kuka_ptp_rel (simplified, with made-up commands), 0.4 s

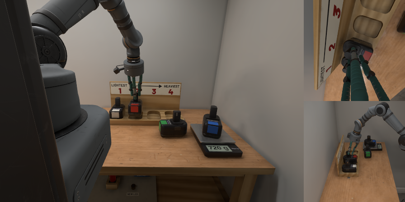R joints -32 59 38 96 8 35 -19, 644 -101 156, 32 0 -95, -48 -86 -16, 32. Torso joints 872. Base. Camera -136 -176 363, 95 -2 -30, -2 -100 2

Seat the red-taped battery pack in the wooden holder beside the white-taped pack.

PTP_REL {A1 -2.46, A2 3.39, A3 1.98, A4 1.40, A5 5.68, A6 -4.82, A7 -4.03}
GRIP(0.2)
